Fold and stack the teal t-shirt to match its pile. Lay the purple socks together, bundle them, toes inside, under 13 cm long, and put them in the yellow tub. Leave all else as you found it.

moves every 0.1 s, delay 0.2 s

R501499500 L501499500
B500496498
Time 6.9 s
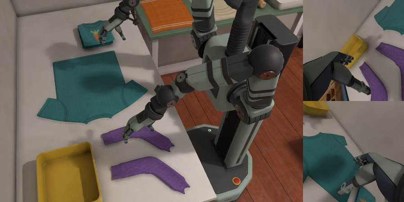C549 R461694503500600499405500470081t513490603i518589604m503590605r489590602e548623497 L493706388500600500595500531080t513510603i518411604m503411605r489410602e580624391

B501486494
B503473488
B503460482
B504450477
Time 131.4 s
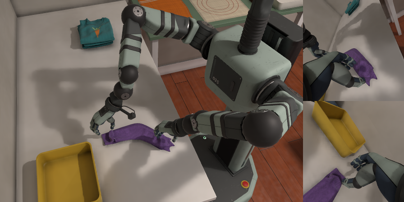C549 R459729407500600500409500458044t512511605i517567605m504568605r489568603e488645475 L521734403500600500583500444043t513488605i518432605m504431605r489432602e571636347

L500511503501500502500
L500513503501500502500
L501513502
L501513502501500501500
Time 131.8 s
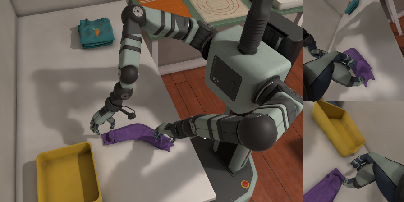C549 R459729407500600500409500458044t512511605i517567605m504568605r489568603e488645475 L520739403498600501583502444042t513488605i518433605m504433605r489433602e569640347

L501513501
L501512500
L500510500
L501508501
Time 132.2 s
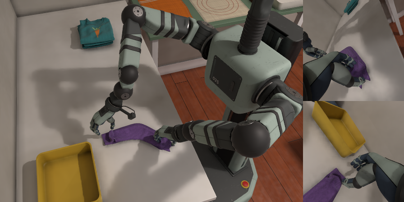C549 R459729407500600500409500458044t512511605i517567605m504568605r489568603e488645475 L520745404497600502583503444042t513488605i518433605m504433605r489433602e566646345

L501505501
L501503500
Lm500500501
hold
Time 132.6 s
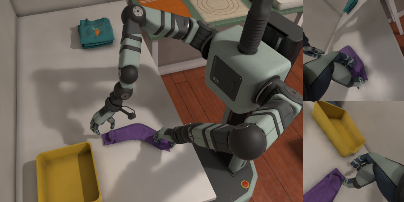C549 R459729407500600500409500458044t512511605i517567605m504568605r489568603e488645475 L520747404497600502583504444042t513488605i517433605m504434604r489433602e565648345

hold
L500504501t500499500i500501500r500501500
L499504501t500496500i500504500m500503501r500505500
L499504502i500505500m500504501
L498505502t500495500m500504501r500506500
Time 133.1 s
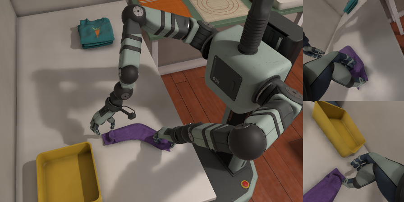C549 R459729407500600500409500458044t512511605i517567605m504568605r489568603e488645475 L520747404496600502583504444042t513489605i517435605m504435604r489433602e565649345

L498505502t500495500i500505500m500504501r500506500
L499504502i500504500m500504501r500506500
L498505502t500495500i500504501m500503501r500506500
L498505502t500495500i500504501m500504501r500506500
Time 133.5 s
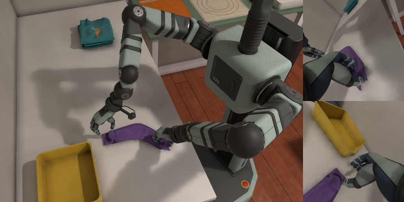C549 R459729407500600500409500458044t512511605i517567605m504568605r489568603e488645475 L518747405496600502583504444032t513487605i517441605m504441604r489441603e564649346

L499505502t500494500i500504500m500503501r500506500
L499505502t500494500i500505500m500503501r500506500
L499505501t500493500i500504500m500503501r500506500
L499505502t500492499i500504500m500503501r500506499
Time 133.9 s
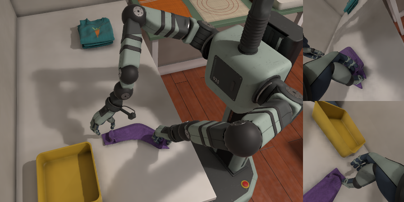C549 R459729407500600500409500458044t512511605i517567605m504568605r489568603e488645475 L517747406496600502583504444021t512482605i517448605m504449604r489449603e562649348

L499505502t500492499i500504500m500503501r500506499
L499505501t500493499i500503500m500503501r500506500
Lt500494500i500503501m500502502r500505500
L502504500t500494500i500502501m500502502r500505500
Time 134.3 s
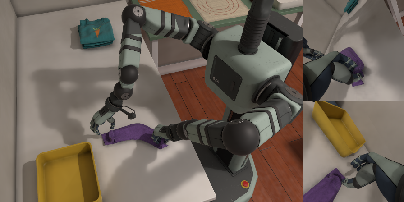C549 R459729407500600500409500458044t512511605i517567605m504568605r489568603e488645475 L515747407496600502583504444008t512476605i517454604m504454604r489456602e561649349

Lt500493499i500503500m500502501
Lt500497499i500505499m500504501
Lm500499501
Lt501495499i500503499m500499500
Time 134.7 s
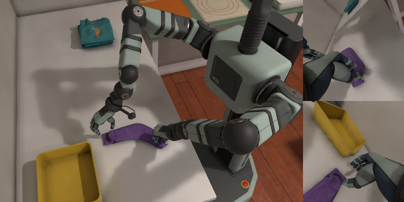C549 R459729407500600500409500458044t512511605i517567605m504568605r489568603e488645475 L515747407496600502583504444004t512475605i517457605m504457605r489461602e561649349

Lt502478493i499508496m500503498
Lt505464484i498515492m500507497
Lt507455473i498521487m501511494
hold
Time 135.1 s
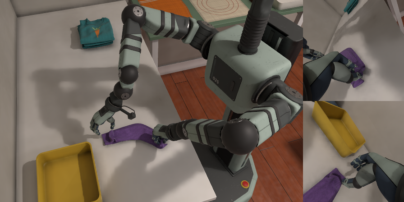C549 R459729407500600500409500458044t512511605i517567605m504568605r489568603e488645475 L515747408496600502583504444002t512475605i517461604m503458604r489461602e561649349

L502504499
L502503499
L502501499499500498500t507457474i497523486m502511494
L501498500498500497500
L500494501497500497500i497524486
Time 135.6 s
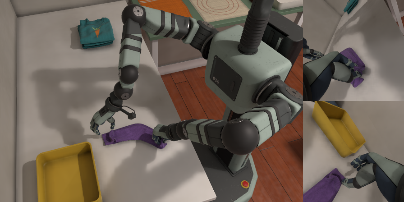C549 R459729407500600500409500458044t512511605i517567605m504568605r489568603e488645475 L515747407497600502583504444000t512472605i518459605m502459604r489461602e561648349

L500490502497500496500m501512494
L499488503497500495500
L498490503496500494500m501513493
L497491503495500493500i497525485
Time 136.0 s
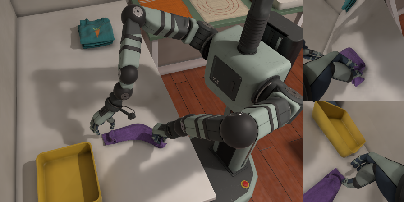C549 R459730407500600500409500458044t512511605i517567605m504568605r489568603e488645475 L515745407502600499583498444000t512471605i518458605m504458605r489461602e560644352

L495491504494499491500
L494493505493499490500t507457473
L494495506493500490500i497525485e489496523
L495498506493500490500e489500521
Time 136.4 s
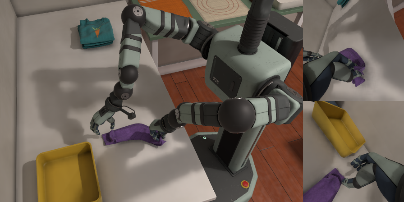C549 R459729407500600500409500458044t512511605i517567605m504568605r489568603e488645475 L514741408513599492582485445000t512471605i518459605m503458605r489461602e558638360

L495501505494500491500
L494503505495500493500m501513493
L495504504495500494500
L497504503496500495500
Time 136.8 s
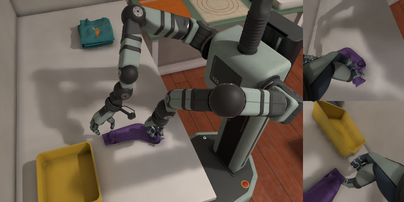C549 R459730408500600500409500458044t512511605i517567605m504568605r489568603e488645475 L511740410527594482578467447000t512471605i518459605m503459605r489461602e554637370

L499504502498500497500
L500503501499500498500
hold
hold
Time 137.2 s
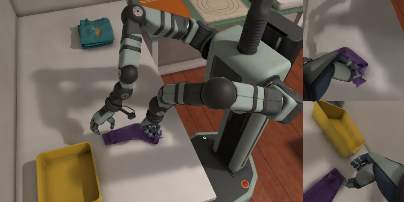C549 R459729408500600500409500458044t512511605i517567605m504568605r489568603e488645475 L509742412534591477575459449000t512471605i518459605m504459605r489461602e550639376

L500499501501500501500
L498499503502500503500
L497500503502500504500
L496500503502500504500
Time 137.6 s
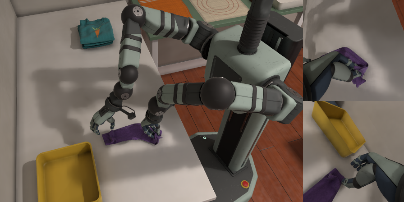C549 R459729408500600500409500458044t512511605i517567605m504568605r489568603e488645475 L508742412534591477576459449000t512471605i518459605m504459605r489461602e550640376

L496499503502500503500
L497499502502500503500
hold
L501500500
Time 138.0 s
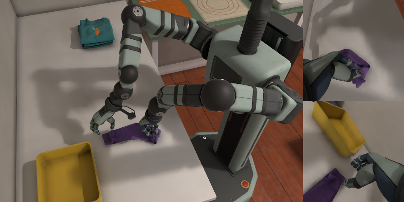C549 R459729407500600500409500458044t512511605i517567605m504568605r489568603e488645475 L506742414529593480578464448000t512471605i518459605m504459605r489461602e550640375

hold
hold
L501499501501500501500t506458475
L500499501502500503500t504467484i498515492m500505496r500495501
L499500501503500505500t501491496i500494500m499491500r499488501
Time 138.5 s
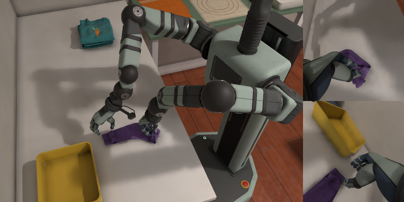C549 R459729408500600500409500458044t512511605i517567605m504568605r489568603e488645475 L506742414528594481578466448000t512471605i518459605m504459605r489461602e550640375

L499500501504500506500t500510500i500483501m500483501r499481501
L498499502505500507500t500514500i499481500m500485500r500482500
L497499502506500509500t500516500i499484498m500488499r501490499
L497499502506500509500t500507500i500494499m500495500r501495499
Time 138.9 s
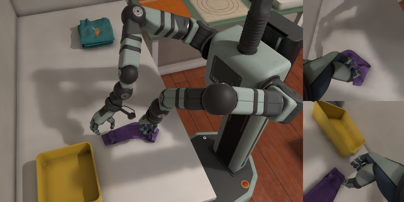C549 R459729408500600500409500458044t512511605i517567605m504568605r489568603e488645475 L505742415521597486580474446013t512473604i518448606m503446606r488447603e551641371

L497499503506500509500t500501500
L496500504506500508500i500502500
L495500504506501508500i500501500
L494499504505500508500
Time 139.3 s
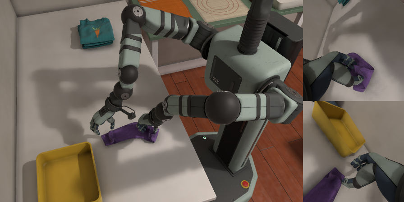C549 R459729407500600500409500458044t512511605i517567605m504568605r489568603e488645475 L502742416509599493582488445032t512483604i518438605m503438605r489439602e552643367

L494499505505500507500
L494499504505500507500
L495499503505500507500
L497498503504500506500
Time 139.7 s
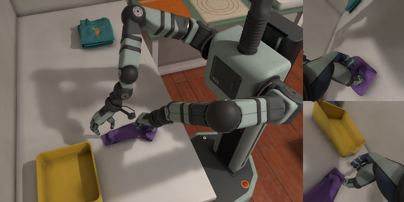C549 R459729407500600500409500458044t512511605i517567605m504568605r489568603e488645475 L499742419497600502583504444031t512482604i518438605m503439606r489439602e552647362

L499497502503500505500
L500495502501500502500
L500491501
L500487501499500499500
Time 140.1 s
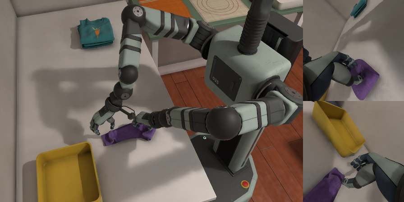C549 R459730407500600500409500458044t512511605i517567605m504568605r489568603e488645475 L497742420489599507582513444031t512482604i518438605m503439606r489439602e553649360

L500484501
L500483501500500499500
L501484500499500499500e505492499
L501488500e503495499
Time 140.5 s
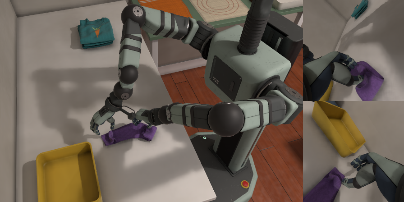C549 R459729408500600500409500458044t512511605i517567605m504568605r489568603e488645475 L496736420490599506582512444031t512482604i518438605m503439606r489439602e555644361

L501492500
hold
hold
L501499500
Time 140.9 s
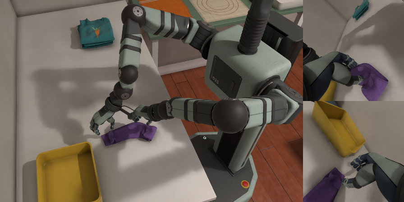C549 R459729407500600500409500458044t512511605i517567605m504568605r489568603e488645475 L496732420491599506582511444031t512482604i518438605m503439606r489439602e556642361

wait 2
L504499499500499499500
L507500497499499498500
L514500494497497496500
L521500492496495493500
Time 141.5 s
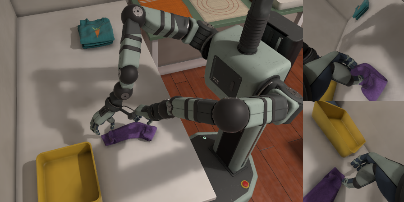C549 R459730407500600500409500458044t512511605i517567605m504568605r489568603e488645475 L497732420492600505583510445031t512482604i518438605m503439606r489439602e556641361

L523500491495494491500
L522501491494493490500
L518503494494493490500
L513505497495494491500
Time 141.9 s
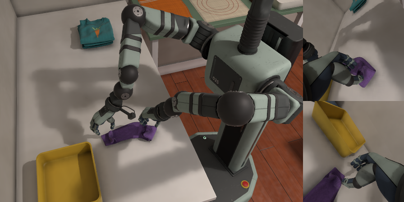C549 R459729407500600500409500458044t512511605i517567605m504568605r489568603e488645475 L506732416503600499587497451031t512482604i518438605m503439606r489439602e558636362

L508509499496494492500
L505514499497495494500
L503515500498497496500
L500512501
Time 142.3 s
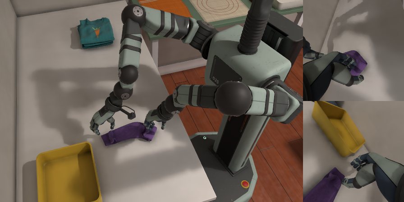C549 R459729408500600500409500458044t512511605i517567605m504568605r489568603e488645475 L511735415516598493590482460031t512482604i518438605m503439606r489439602e557634368

L498508501
L498504501500500500500
L497501501
L498500502
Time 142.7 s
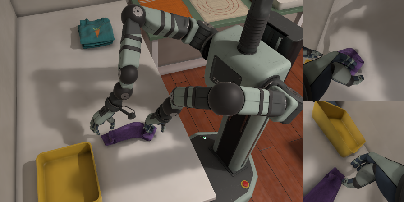C549 R459730407500600500409500458044t512511605i517567605m504568605r489568603e488645475 L510740415519598492590479462031t512482604i518438605m503439606r489439602e554637370

L496500503
L493500504
L491500504
L491499504
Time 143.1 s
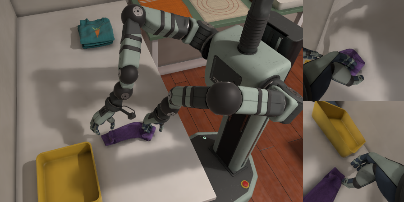C549 R459729407500600500409500458044t512511605i517567605m504568605r489568603e488645475 L508740416519598492590479462031t512482604i518439605m503439606r489439602e553638371

L491499505
L491500505
L490500504
L491500504
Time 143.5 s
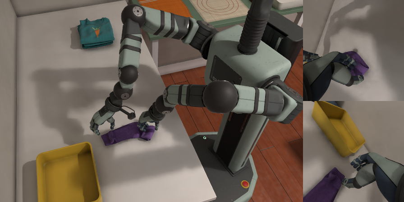C549 R459730407500600500409500458044t512511605i517567605m504568605r489568603e488645475 L504741418519598492590479462031t512482604i518439605m503439606r489439602e551639374

L491500505
L491499504
L493499503
L496500502
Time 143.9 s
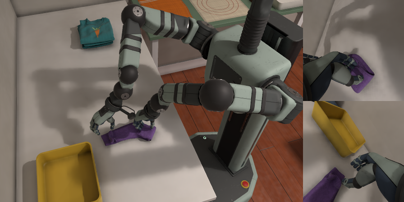C549 R459730408500600500409500458044t512511605i517567605m504568605r489568603e488645475 L498741420519598492590479462031t512482604i518439605m503439606r489439602e549641377

L498500501
hold
L501499500
hold
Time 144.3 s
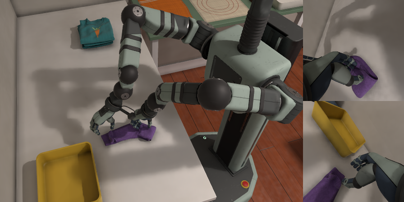C549 R459730408500600500409500458044t512511605i517567605m504568605r489568603e488645475 L496741421519598492590479462031t512482604i518439605m503439606r489439602e548642378

hold
L501498500
L501496500
R502500500 L501493499
L501491499
R501501500 L500487499
R501501499 L500484499
